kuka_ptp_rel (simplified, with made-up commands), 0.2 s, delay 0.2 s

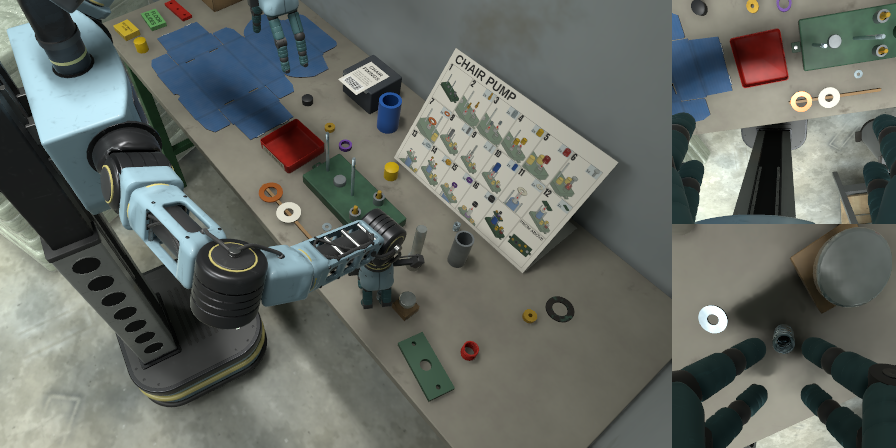R joints -27 104 2 103 98 -63 126, 397 -462 34, 0 0 -100, -37 -93 0, 23, tips 19 -19 131, 19 19 131, -19 20 131, -19 -20 131. L joints 134 -1 -100 67 -45 98 -23, 407 -64 374, 0 0 -100, 0 -100 0, 112, tips 19 66 131, 19 -66 131, -19 -66 131, -19 66 131. Torso joints 676. Base. Camera 103 -843 999, 27 49 -83, 88 -48 0

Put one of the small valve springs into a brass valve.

R: PTP_REL {A1 -0.15, A2 0.01, A3 0.09, A4 -0.01, A5 -0.01, A6 0.07, A7 0.02}
R: GRIP(11.4)
R: SET_thumb({thumb_x 0.0, thumb_y 1.7, thumb_z 0.2})
R: SET_index({index_x 0.0, index_y -1.8, index_z -0.2})
R: SET_middle({middle_x 0.0, middle_y -2.3, middle_z 0.6})
R: SET_ring({ring_x 0.0, ring_y 3.3, ring_z 0.8})
